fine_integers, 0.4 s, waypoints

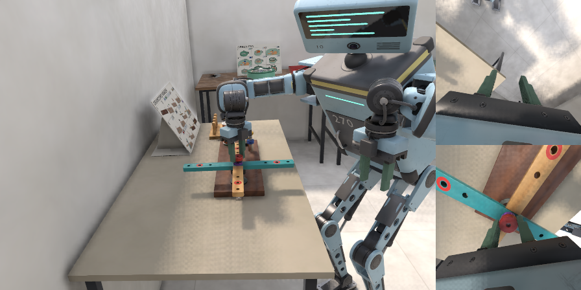R 527 -141 126, 0 0 -100, -97 -24 0, 36. L 414 332 212, 0 1 -100, 0 100 1, 48. Base. Camera 1037 789 617, -39 -84 -38, -89 45 -7
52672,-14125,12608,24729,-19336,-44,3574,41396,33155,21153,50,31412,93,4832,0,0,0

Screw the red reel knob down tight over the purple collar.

52696,-14098,12634,20324,-23921,-42,2630,41407,33165,21145,49,31410,94,4832,12,19,-4
